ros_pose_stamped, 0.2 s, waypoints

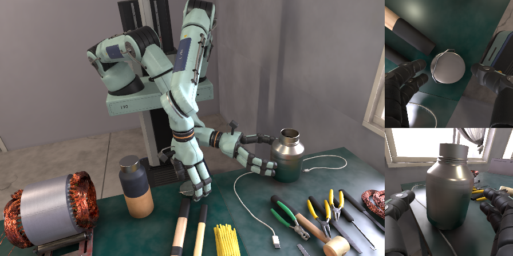R 697 303 75, 59 80 -12, 81 -59 1, 128, tips 0 -76 177, 15 74 179, -15 74 179. L 708 21 34, 0 1 -100, -92 -38 0, 83, tips 0 53 176, 15 -52 178, -15 -52 178. Camera 1306 -52 576, -86 14 -49, 21 97 -9
right_pose: {position: {x: 0.6970, y: 0.3027, z: 0.0753}, orientation: {x: -0.665, y: -0.339, z: -0.594, w: 0.299}}
right_gripper: {position: 0.1277}
right_thumb: {thumb_x: 0.0000, thumb_y: -0.0761, thumb_z: 0.1775}
right_index: {index_x: 0.0152, index_y: 0.0743, index_z: 0.1789}
right_middle: {middle_x: -0.0152, middle_y: 0.0738, middle_z: 0.1789}
left_pose: {position: {x: 0.7078, y: 0.0207, z: 0.0335}, orientation: {x: -0.831, y: 0.556, z: 0.004, w: 0.001}}
left_gripper: {position: 0.0829}
left_thumb: {thumb_x: 0.0000, thumb_y: 0.0533, thumb_z: 0.1765}
left_index: {index_x: 0.0152, index_y: -0.0518, index_z: 0.1783}
left_middle: {middle_x: -0.0152, middle_y: -0.0524, middle_z: 0.1785}

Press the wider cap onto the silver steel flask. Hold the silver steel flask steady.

right_pose: {position: {x: 0.7106, y: 0.3212, z: 0.0746}, orientation: {x: -0.668, y: -0.338, z: -0.591, w: 0.300}}
right_gripper: {position: 0.1223}
right_thumb: {thumb_x: 0.0000, thumb_y: -0.0726, thumb_z: 0.1764}
right_index: {index_x: 0.0152, index_y: 0.0720, index_z: 0.1778}
right_middle: {middle_x: -0.0152, middle_y: 0.0713, middle_z: 0.1777}
left_pose: {position: {x: 0.7083, y: 0.0208, z: 0.0259}, orientation: {x: -0.831, y: 0.556, z: 0.001, w: 0.002}}
left_gripper: {position: 0.0685}
left_thumb: {thumb_x: 0.0000, thumb_y: 0.0463, thumb_z: 0.1760}
left_index: {index_x: 0.0152, index_y: -0.0475, index_z: 0.1778}
left_middle: {middle_x: -0.0152, middle_y: -0.0484, middle_z: 0.1780}
